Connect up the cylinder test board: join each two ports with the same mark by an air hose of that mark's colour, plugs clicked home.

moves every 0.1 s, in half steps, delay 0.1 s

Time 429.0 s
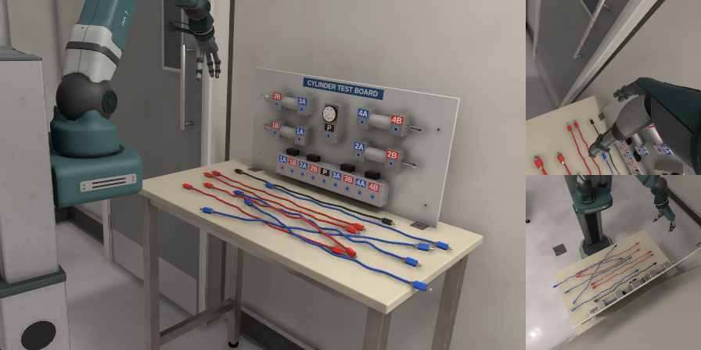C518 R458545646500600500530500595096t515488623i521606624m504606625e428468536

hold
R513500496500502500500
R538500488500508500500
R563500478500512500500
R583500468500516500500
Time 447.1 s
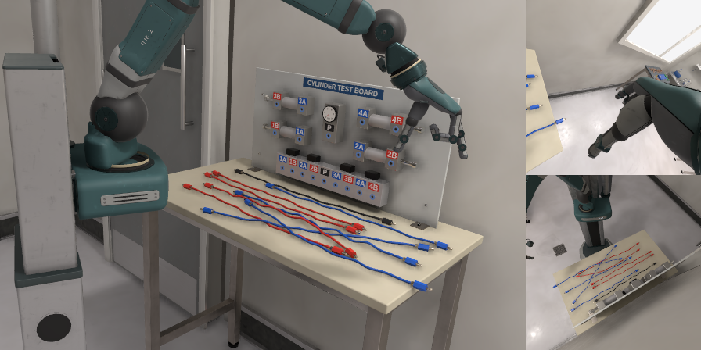C518 R584553472500600500598500480072t515488623i515605624m506544575e471476491

R465520565505496497500t500512501i500483498
R460524578505496497500t500513501i500486493
R453528587507494496500t500508500i501487484
R452530593507494496500i501489486
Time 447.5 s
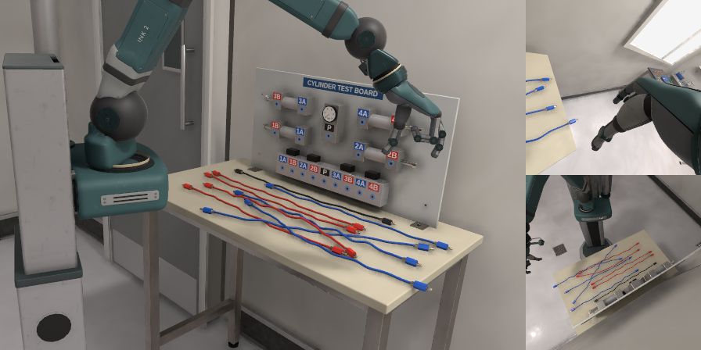C518 R578556481502600502598499482054t515497624i515588623m506544575e466472495

R451530595509492498500t500501497i501490490
R451530595509492498500t500504493i500498497
R451530595509490498500t500510486i500496499
R451530597509490498500t500511483
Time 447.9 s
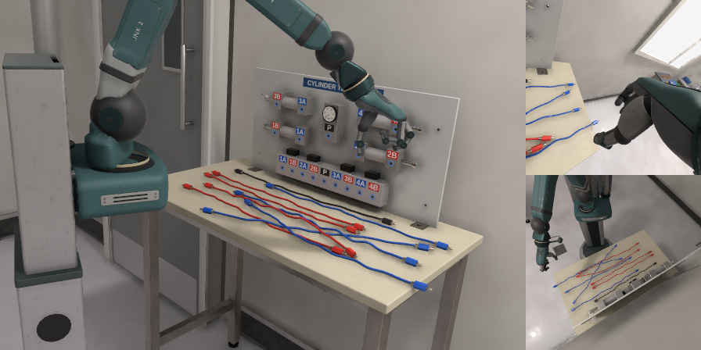C518 R567563503505600508599496488038t516505623i516574607m506544575e458469499

R451530597509490498500t500510487
R451530597509488498500t501507495i500500501
R451530597509488498500t500504501i501494498m500500498
R451530597511488499500t501502500i500499500m500500499
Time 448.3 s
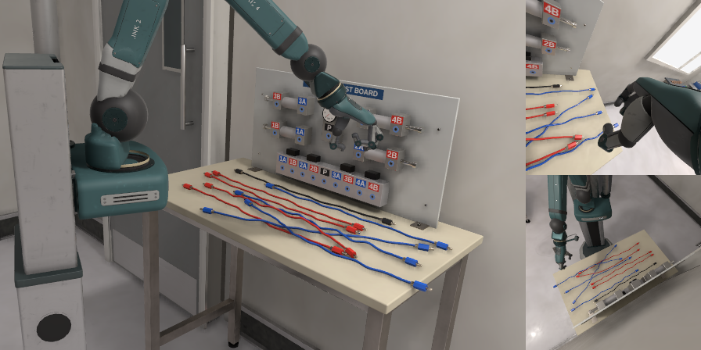C518 R557569522505599514600495495024t516518607i517572607m506544575e454468502

R450530599510488501500t501504498i501495499m500500499
R453530597510486501500t501511495i501492497m500500497
R453530597508486500500t500501499i500503501m500500501
R451530597510484501500
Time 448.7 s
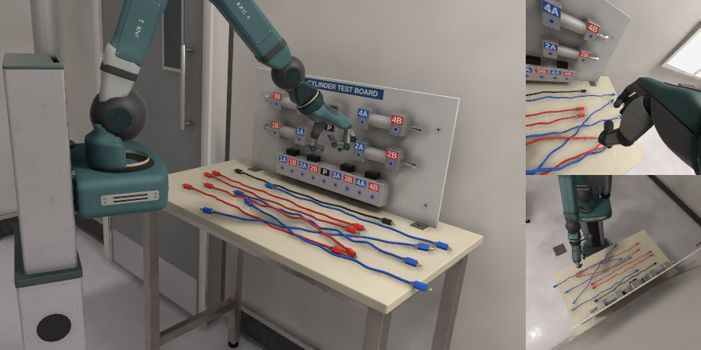C518 R546576541504598521600494504016t517524606i518566606m506544573e453468506

R448530598510484501500i499507502m500500502
R448530598510484501500m500500501
R451530597510486502500
R451530597510486502500
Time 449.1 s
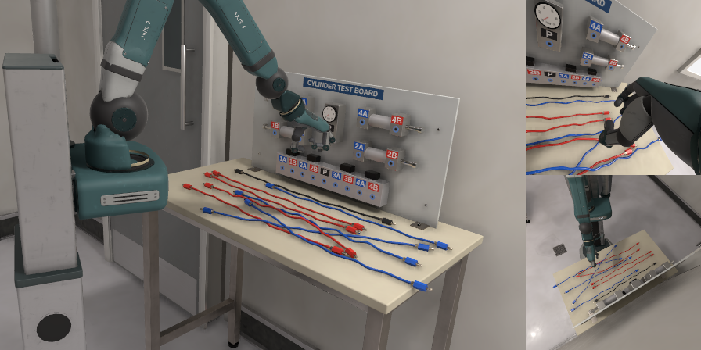C518 R536582561502596528599494515020t517522606i517572608m506544574e454469512

R451530597510486502500
R451530597510486502500
R449530596510486502500
R449530596510486502500
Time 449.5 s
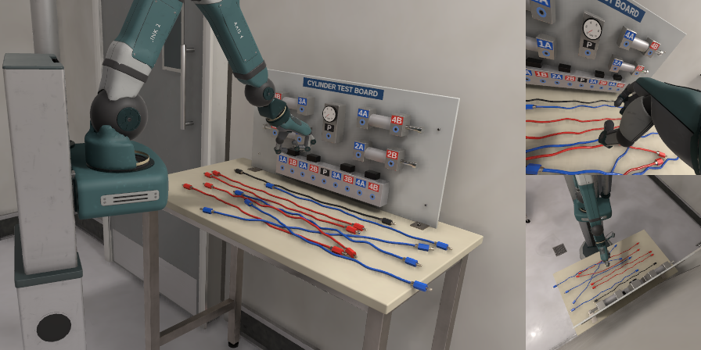C518 R526588581497594534597495525020t517522606i517572607m506544574e458472520

R451530597509486504500
R451530597509488504500
R451530597509488504500
R449530596509488504500
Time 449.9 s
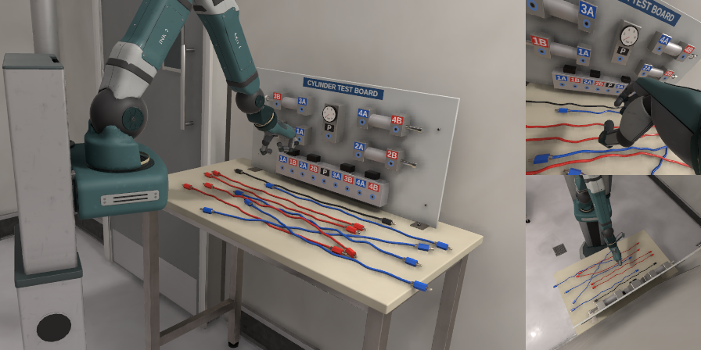C518 R516595600491592539594495534020t517522606i517572607m506544574e460476531

R449530594509488504500
R449530594509490506500
R449530594509490506500
R449530594509492506500
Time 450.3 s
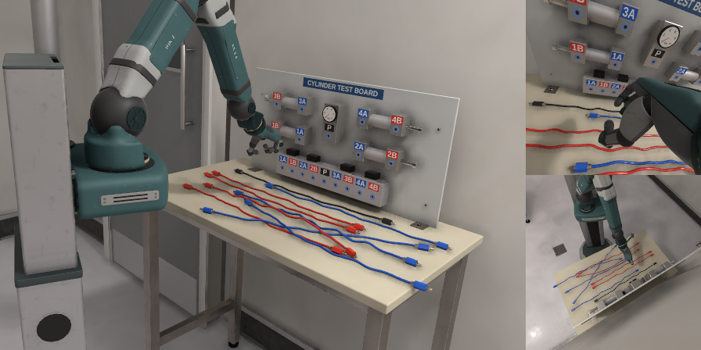C518 R505601620484589543591496541020t517522606i517572607m506544574e461483543

R452530593509492506500
R452530593509492506500
R454532593509492506500
R458536593509494506500
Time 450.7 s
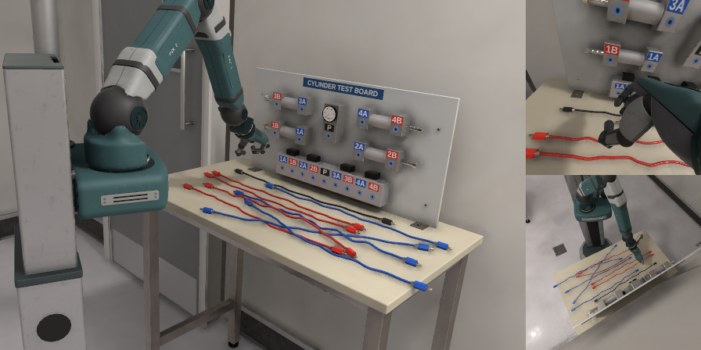C518 R495607640477585547588498547020t517522606i517572607m506544574e460492555

R469540589507496506500
R481544582505498505500
R500544564503500503500
R513540545
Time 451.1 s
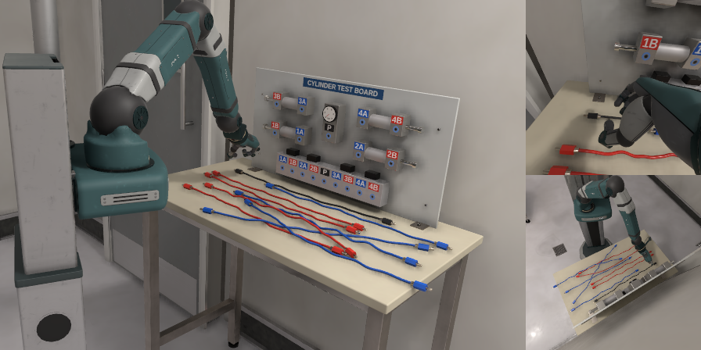C518 R488615658471582549587500550020t517522606i517572607m506544574e458504566

R515524520502502500500
hold
R502500499
hold
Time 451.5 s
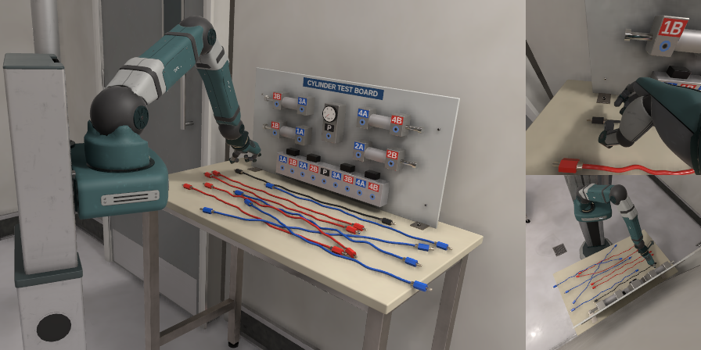C518 R489621664471581550587500550020t517522606i517572607m506544574e460512570

R502502500t500505500i500495500
R504514507
R507528512
R508538517i501496500
